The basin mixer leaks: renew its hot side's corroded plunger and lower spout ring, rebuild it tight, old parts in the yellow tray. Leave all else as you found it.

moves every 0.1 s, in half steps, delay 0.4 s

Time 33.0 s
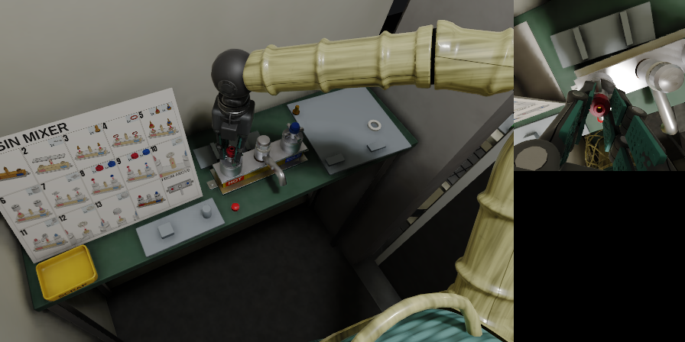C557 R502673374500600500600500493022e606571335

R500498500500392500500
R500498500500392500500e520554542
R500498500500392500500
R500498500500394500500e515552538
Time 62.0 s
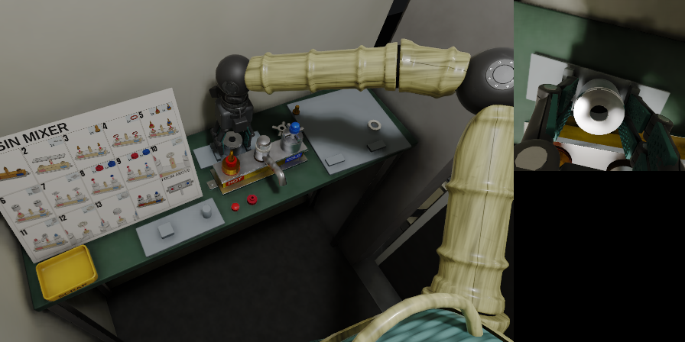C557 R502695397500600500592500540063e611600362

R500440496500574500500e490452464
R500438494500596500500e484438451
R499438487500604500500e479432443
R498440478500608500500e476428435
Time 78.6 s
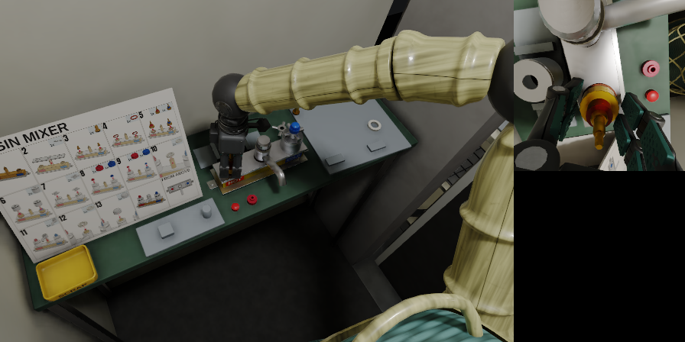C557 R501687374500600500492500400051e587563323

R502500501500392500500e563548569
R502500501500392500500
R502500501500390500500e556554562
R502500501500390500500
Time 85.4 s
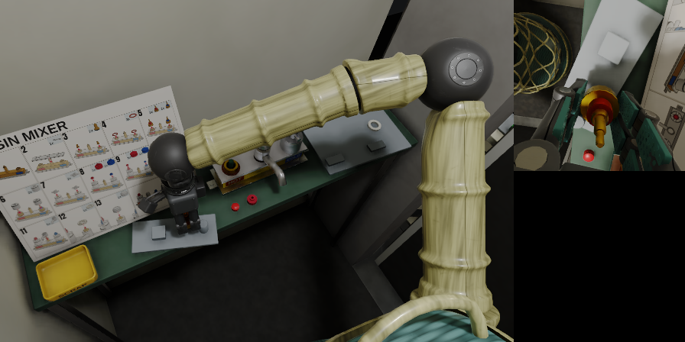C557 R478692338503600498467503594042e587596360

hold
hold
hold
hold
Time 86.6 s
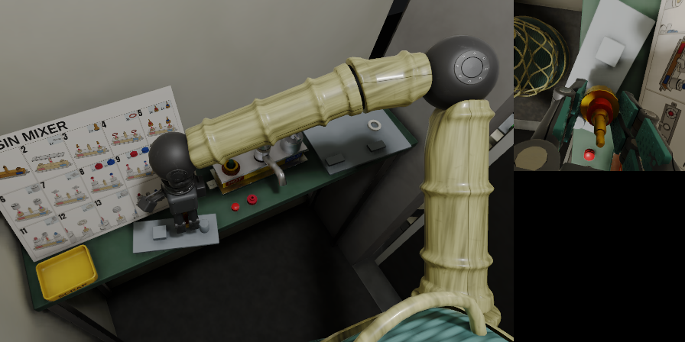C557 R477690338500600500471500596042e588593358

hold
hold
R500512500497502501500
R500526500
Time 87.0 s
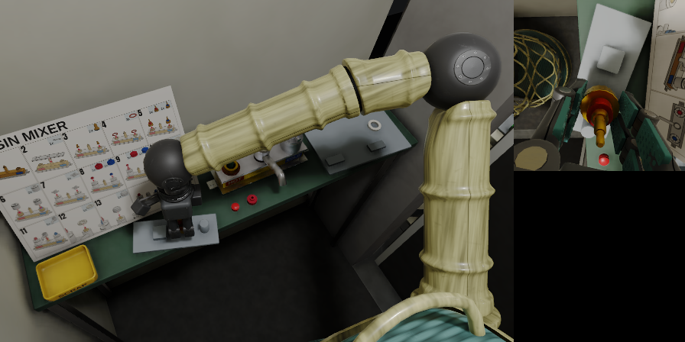C557 R476690334500600500483500599042e586590355

R502534501
R501534498e490512509
R501526498e492512510
R500518500
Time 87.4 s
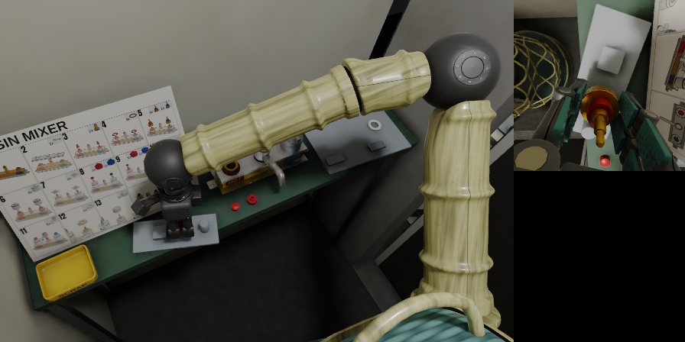C557 R476692334500600499484501599042e586591356

hold
R501504498
R501504498500500500500
hold
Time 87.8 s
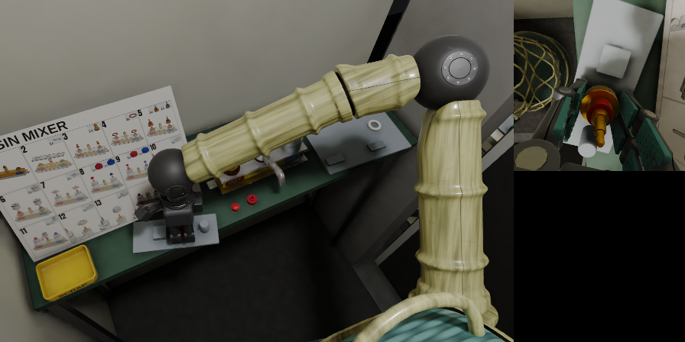C557 R476698335500600499484501599042e584593358

R501504498498500499512
hold
hold
R498500499500500500500
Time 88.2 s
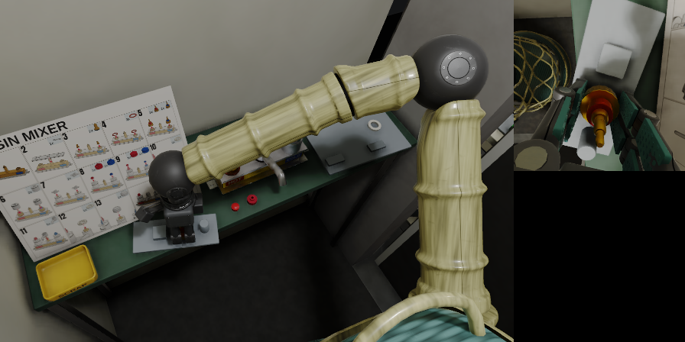C557 R476699335500600500484500599042e584593358

hold
R500500500
hold
hold
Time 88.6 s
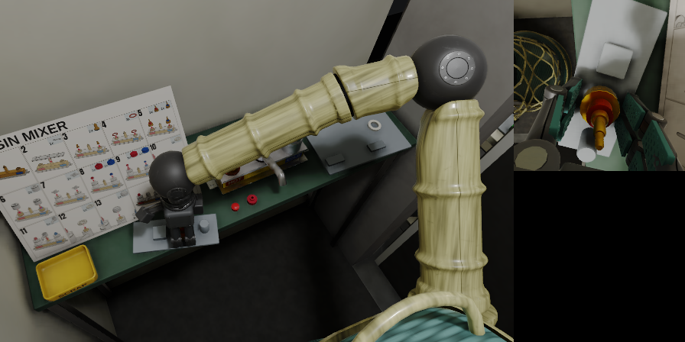C557 R476699334500600499484501599054e584593358

hold
R484500498
R468500494
R456500492e458506497
R452500492e456508498
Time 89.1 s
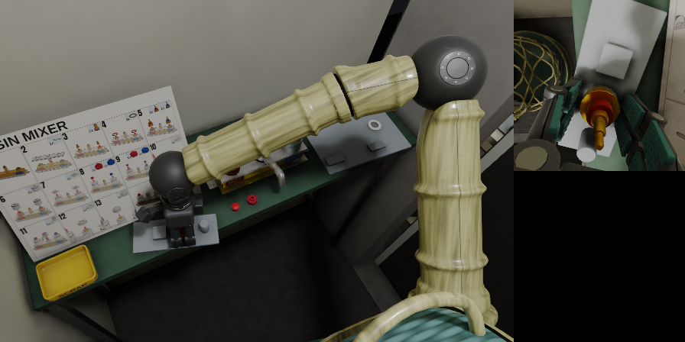C557 R476699334500600499484501599054e584593358

R458500492e459506495
R466500493e470504495
R480500497e482502497
Re496500500
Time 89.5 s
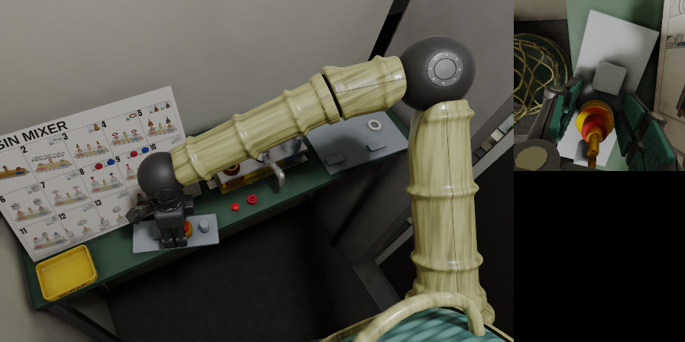C557 R470699333500600499484501599054e578594357

hold
R501500498500500500471
hold
hold
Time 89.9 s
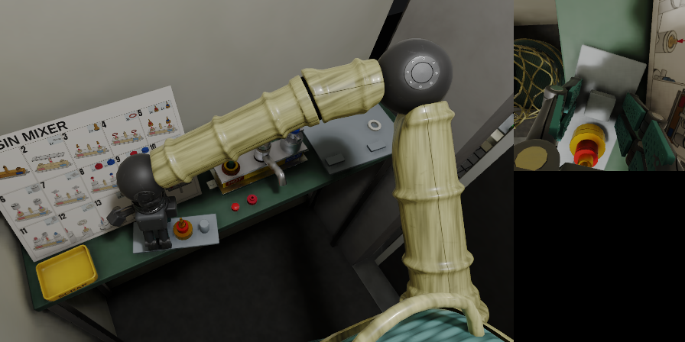C557 R462699332500600499484501599054e570595356

hold
hold
R500500500500500500492
hold
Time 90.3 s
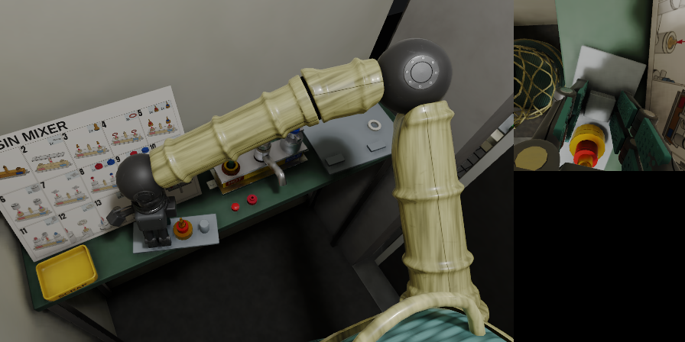C557 R462699332500600499484501599030e570595356

hold
R504500501500492500500
R507500505500482500500
R509500505500478500500
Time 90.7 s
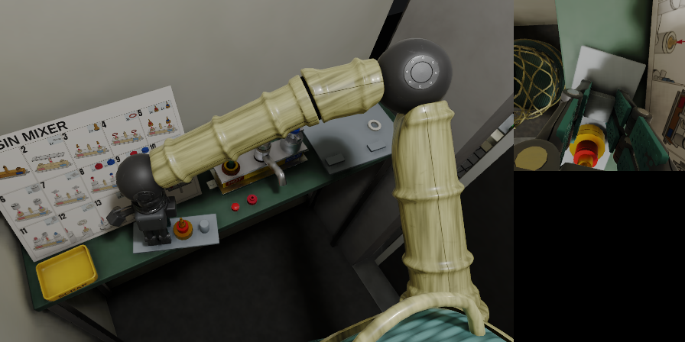C557 R462699332500600499484501599030e570595356

R509500505500478500500
R507500505500476500500e514516514
R507500505500476500500e513518516
R509500505502478501500e512514513
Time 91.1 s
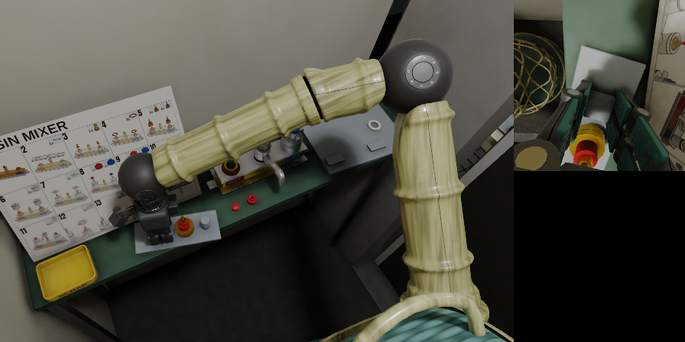C557 R463699333500600499476501597030e572596357

R507500503502482501500e511510511
R504500501500488500500e507504505
R499500502500496500500
hold
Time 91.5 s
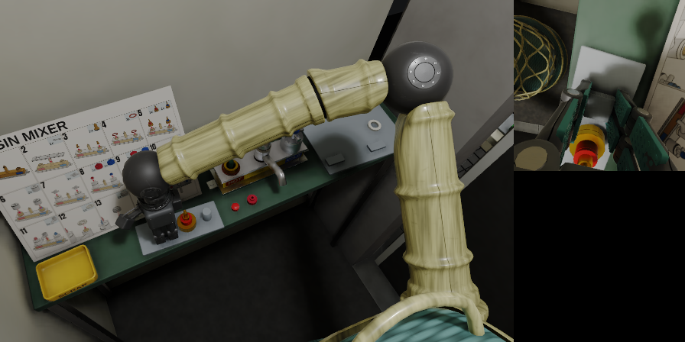C557 R465699334500600499459501591030e574599360

R500500500
R500500500500500500513
hold
hold
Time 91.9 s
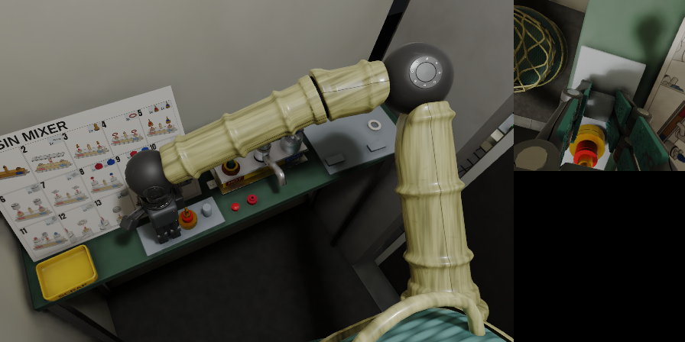C557 R466699334500600499452501588030e575600361

hold
R500496500
R500482500
R500464500
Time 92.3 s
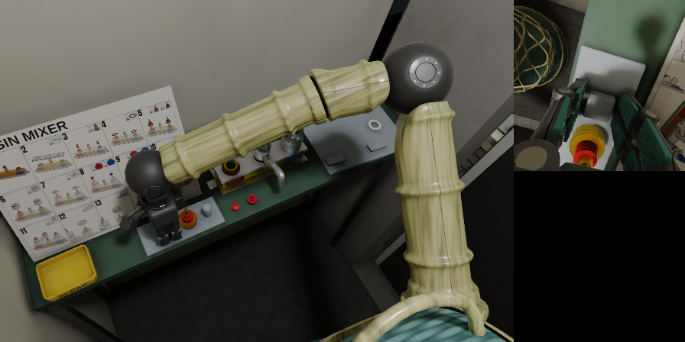C557 R466699335500600499452501588044e575600362

R502444501e519482490
R506430507e527480491
R514424518e536478490
R524430526500500500484e545482494
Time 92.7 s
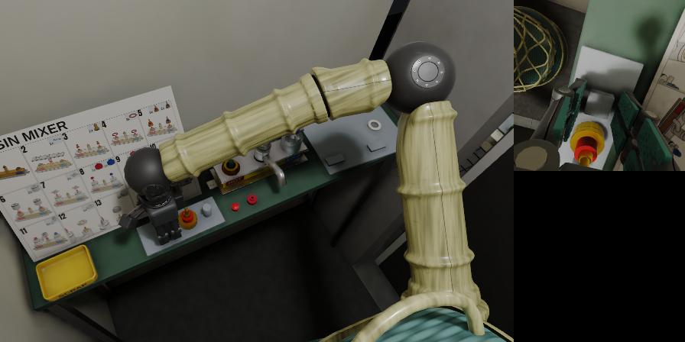C557 R466695335500600499452501588044e577598360

R536448541e553494501
R548466555e562502506
R557488565e566512512
R563502571e569518516
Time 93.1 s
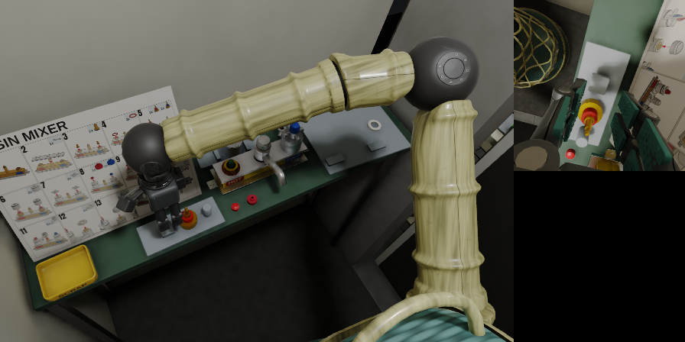C557 R468681337500600499452501588044e582595359

R565508576e570522514
R565508576e569522511
R564510574e565524510
R560516568e558524510
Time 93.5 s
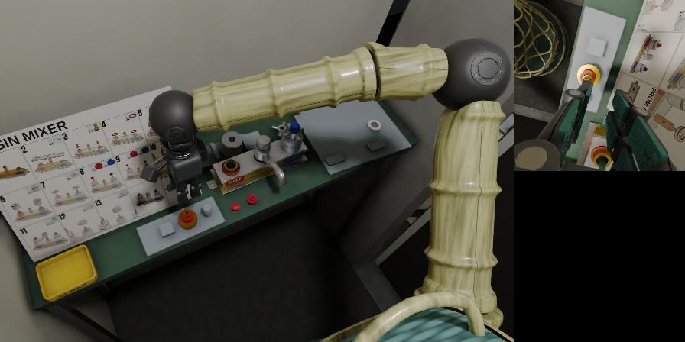C557 R479675350500600499452501588028e595595360

R543520551e541522509
R525518529
R510512512
hold
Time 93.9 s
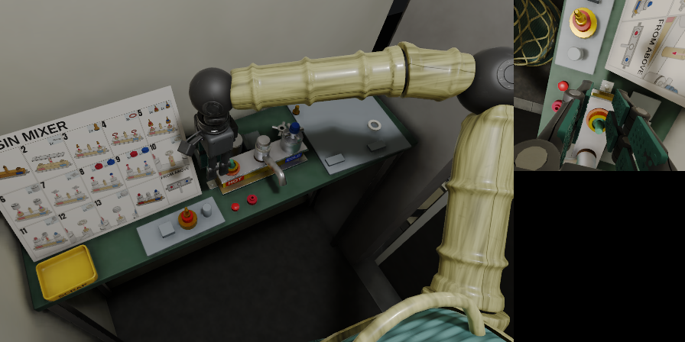C557 R495678368500600499452501588028e614602364

hold
hold
R499508497
R499518497502500501500
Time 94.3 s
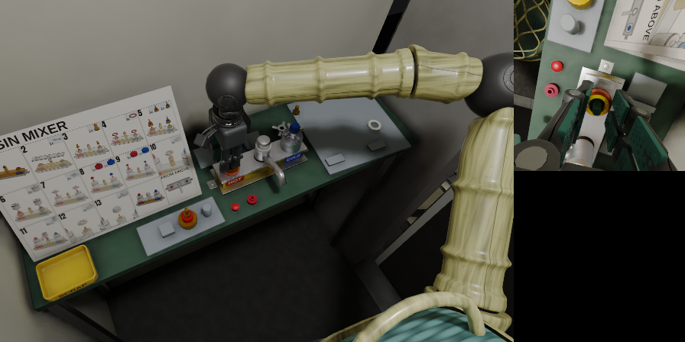C557 R499681373500600499452501588028e617604365

R498522499
R498518499
R500510500
R500504500
hold
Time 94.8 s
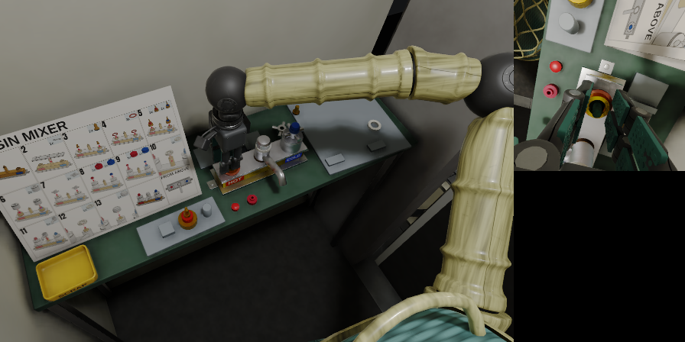C557 R499683372500600500452500588028e617604365

R500500500500500500472
hold
hold
hold
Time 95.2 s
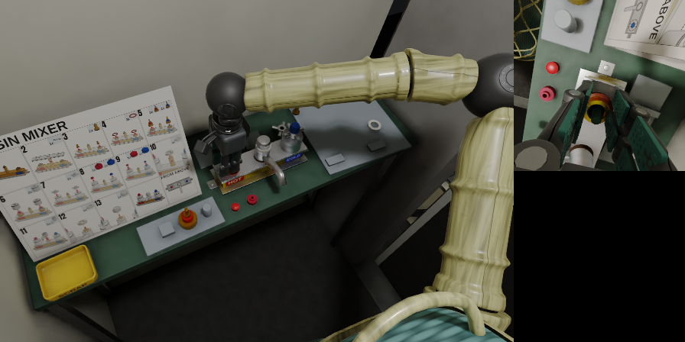C557 R499685372500600500452500588028e617605365

hold
hold
R498482499
R497466497e500490494
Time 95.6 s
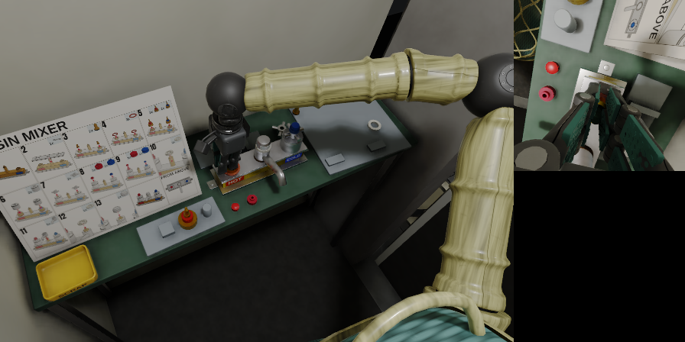C557 R499685373500600500452500588011e617605365

R484460485e486486492
R465468469e466480493
R441488452e442480495
R427502440e424484497
R422506436e419486495
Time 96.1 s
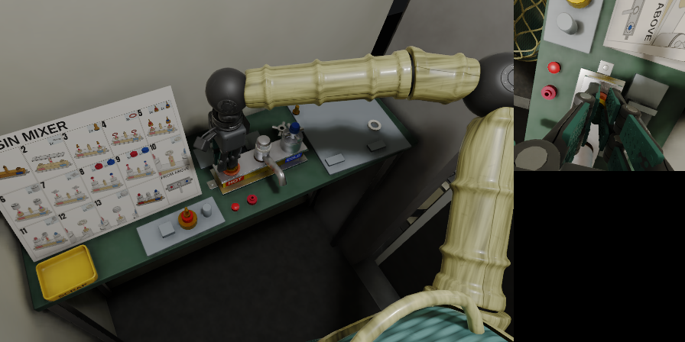C557 R498682372499600499452500588011e617604365

R421506433e417486492
R422508434e416490491
R422508436e416492489
R422508434e414492484
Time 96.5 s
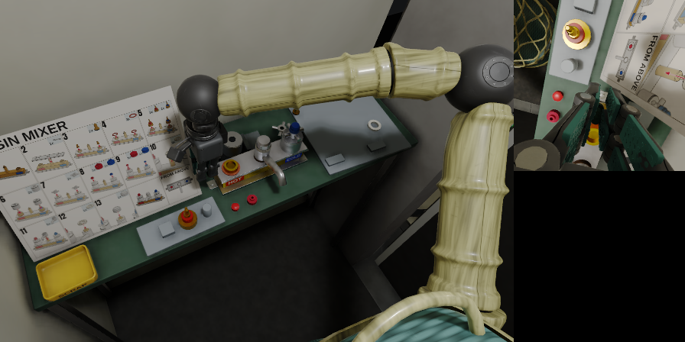C557 R485679361500600500452500588011e605600363

R422508434e415494482
R422508434e414496480
R421508433e413498475
R421506433e414500473
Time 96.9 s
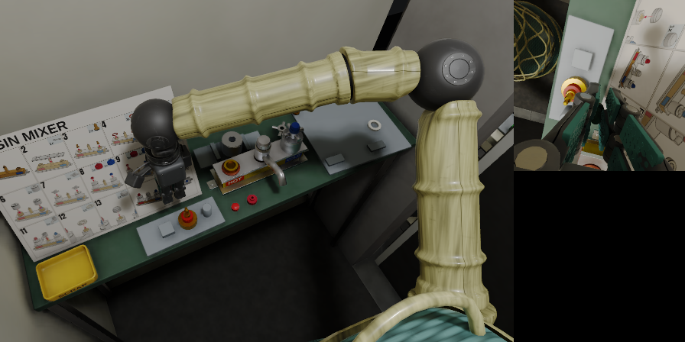C557 R467681347500600500452500588011e586597361

R422506436e415502470
R424508437e416504468
R422510434e417508466
R424510437e418510462
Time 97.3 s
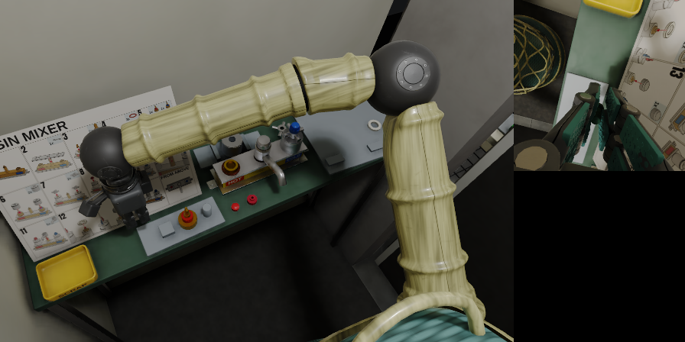C557 R450683332500600500452500588011e566596356

R429514441e424512463
R447518454e442512473
R468518473
R487510489
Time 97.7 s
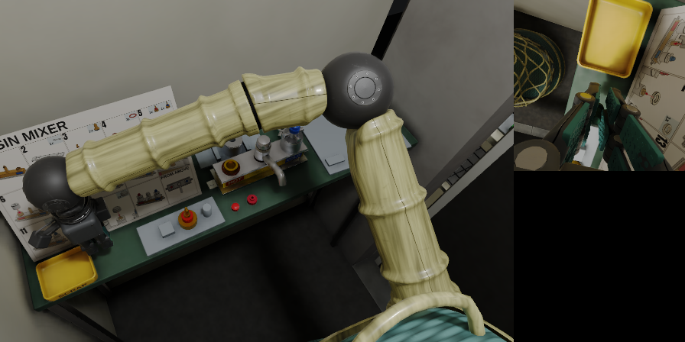C557 R432685317500600500452500588011e547597349

hold
hold
hold
R496510499
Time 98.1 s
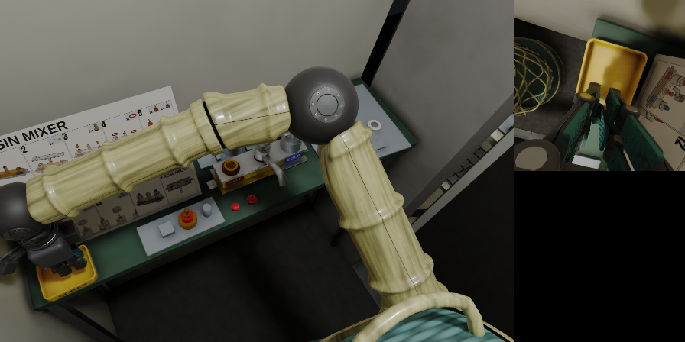C557 R422689309500600500452500588011e534600343

R493522497500498500500
R493534497
R496538499
R501530498e492514505
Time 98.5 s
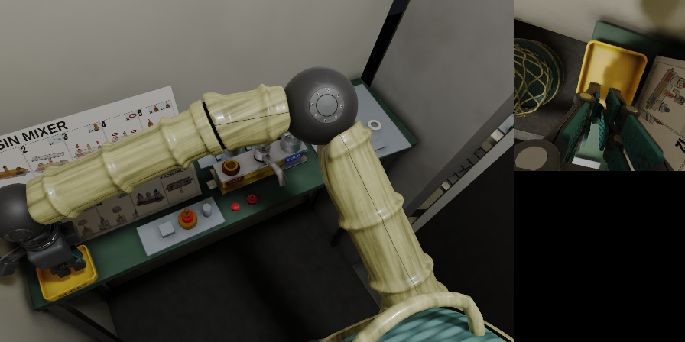C557 R422690308500600500452500588011e533600342

R503518499e496512505
hold
R500502500
hold
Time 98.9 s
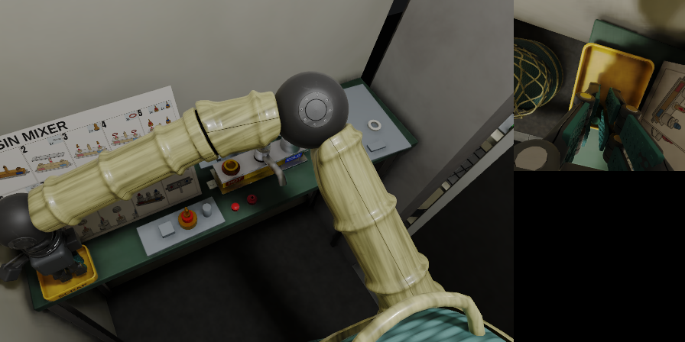C557 R421697308500600500452500587011e530603343

hold
R500502500500500500510
hold
hold
hold
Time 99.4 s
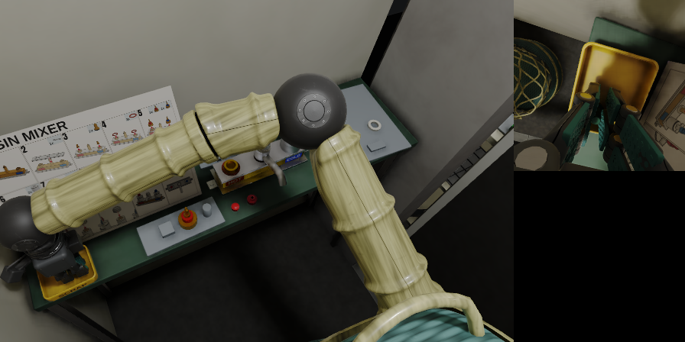C557 R421698308500600500452500588011e530604343

R500488500
R500472500
R502448501
R503424503e519474495
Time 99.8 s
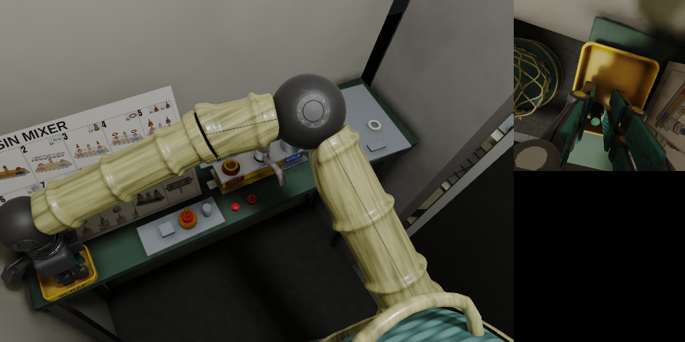C557 R421698308500600500452500588021e530604343

R509412510e529472498
R519408518e537468499
R531418531500500500511e547472505
R542438542e554478514
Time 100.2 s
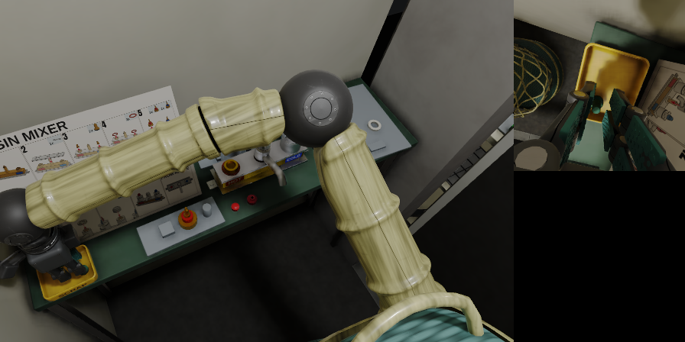C557 R421689308500600500452500588021e532601342

R554462555e563486526
R564484563e568496535
R572498570e575502539
R575502572501502498500e577504538
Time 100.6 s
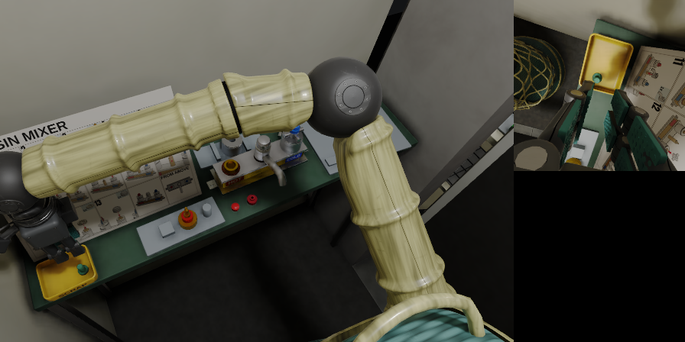C557 R426671313499600500452500587032e540594342

R575502574e579504534
R575502574e578506530
R575502574e579510528
R575502574e579512528
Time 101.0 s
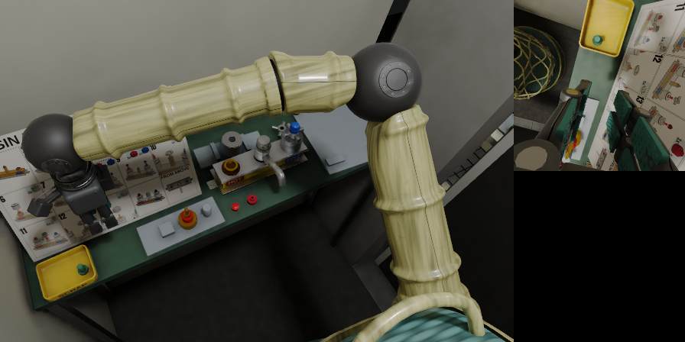C557 R441667328499600500452500588032e556593349

R575502574e579512524
R573504573e576514520
R574504571e576516519
R575502574e575516516
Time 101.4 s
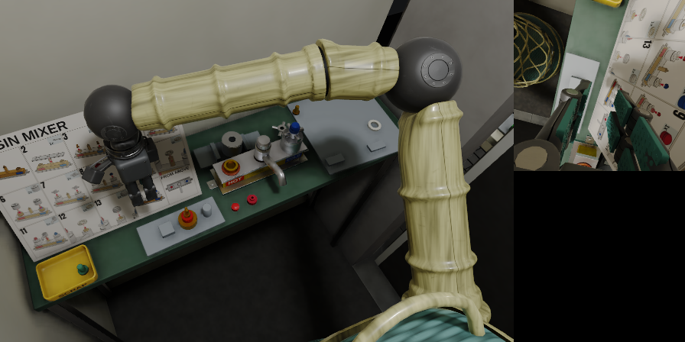C557 R458668344499600500452500588032e574594357

R575502574e572518513
R574502571e571518510
R574502571e570520507
R575502574e566520506
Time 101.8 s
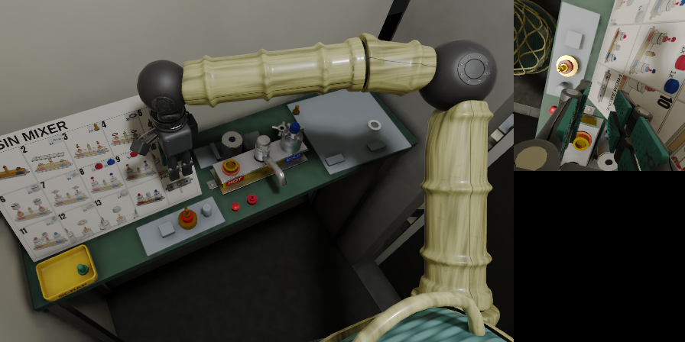C557 R474669361499600500452500588032e592598362

R575502574e565520503
R573502573e561520502
R575504574e559522501
R575504574e556522500
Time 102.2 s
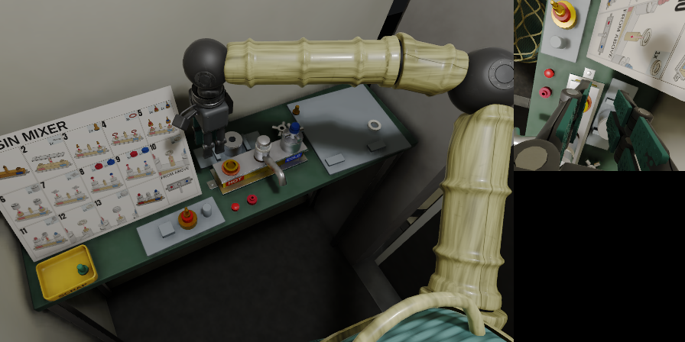C557 R491669377499600500452500588032e609602364

R573502573e554522499
R573502571e548522499
R573502573e546522498
R573502573e544522497
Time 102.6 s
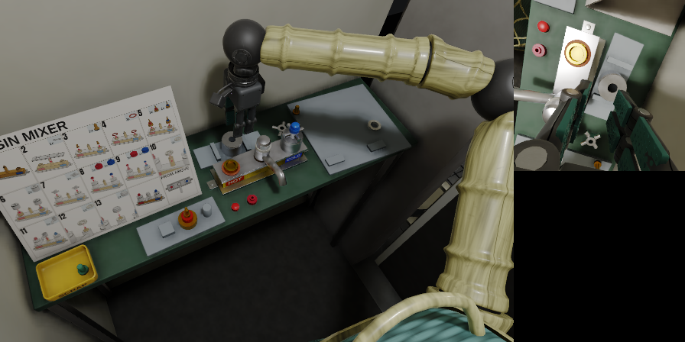C557 R508670394500600500452500588032e623607365

R573504571e539520498
R574508571e537522497
R566520564e530524501
R555538553e525528503
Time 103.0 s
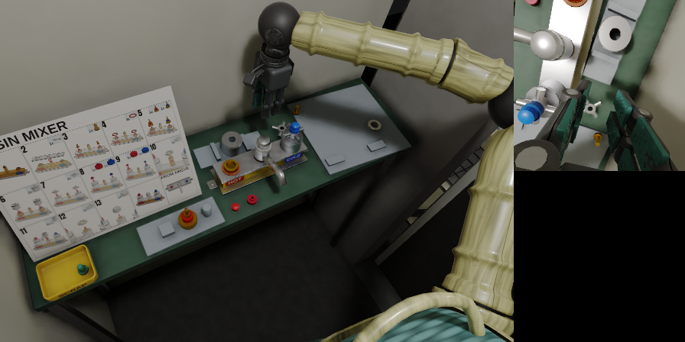C557 R526670412499600500452500588032e637614365

R540554541e519528505
R526566527e514530509
R514566514e510526508
R507554505e506522507
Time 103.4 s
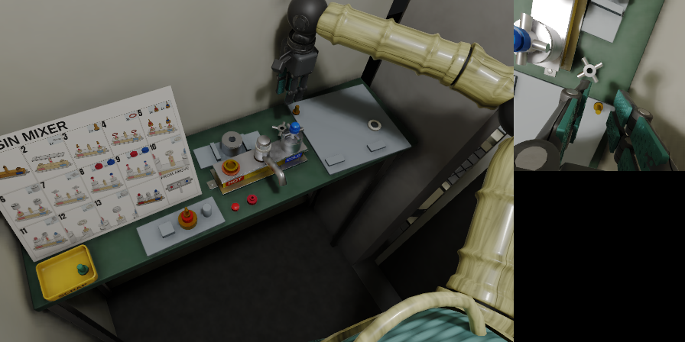C557 R540674425499600499452500588032e643618365

R502536501e502516505
hold
hold
R499498497
